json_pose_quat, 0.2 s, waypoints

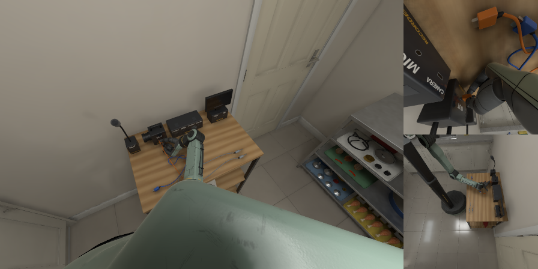R 451 -499 905, 99 -7 -9, -6 33 -94, 0, tips 16 45 147, 23 68 150, 8 54 76, -13 51 67. Base. Head -71 53. Camera 53 -69 1694, 20 -57 -80, -95 -32 0
{"arm": {"position": [0.451, -0.499, 0.905], "rotation": [0.534, -0.408, 0.615, -0.413], "gripper": 0.000, "thumb": [0.016, 0.045, 0.147], "index": [0.023, 0.068, 0.150], "middle": [0.008, 0.054, 0.076], "ring": [-0.013, 0.051, 0.067]}, "base": [0.000, 0.000, 0.000], "head": [-1.240, 0.925]}

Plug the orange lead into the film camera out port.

{"arm": {"position": [0.458, -0.505, 0.907], "rotation": [0.542, -0.392, 0.626, -0.401], "thumb": [0.022, 0.071, 0.136], "index": [0.027, 0.041, 0.137]}}
